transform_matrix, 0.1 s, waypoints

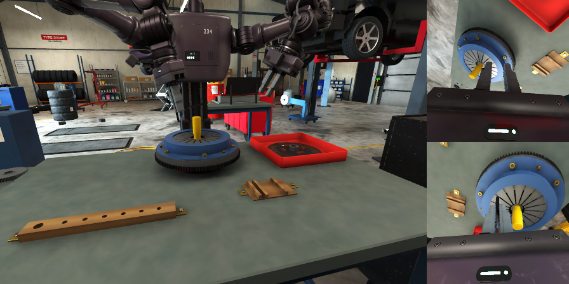R 465 -121 1056, 6 21 -98, -91 -39 -14, 5. L 437 163 1094, -16 -43 -89, 86 38 -34, 20. Base. Camera 1068 -154 1135, -93 21 -29, 22 98 -1
right matrix: 0.413 -0.909 0.062 0.465 -0.895 -0.392 0.213 -0.121 -0.169 -0.143 -0.975 1.056; gripper: 0.005
left matrix: -0.487 0.859 -0.159 0.437 0.817 0.383 -0.431 0.163 -0.309 -0.340 -0.888 1.094; gripper: 0.020
base: 0.000 0.000 0.000

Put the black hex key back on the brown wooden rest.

right matrix: 0.770 -0.624 0.136 0.474 -0.603 -0.640 0.476 -0.065 -0.210 -0.449 -0.869 1.078; gripper: 0.001
left matrix: -0.788 0.582 -0.201 0.442 0.579 0.589 -0.564 0.101 -0.210 -0.560 -0.801 1.109
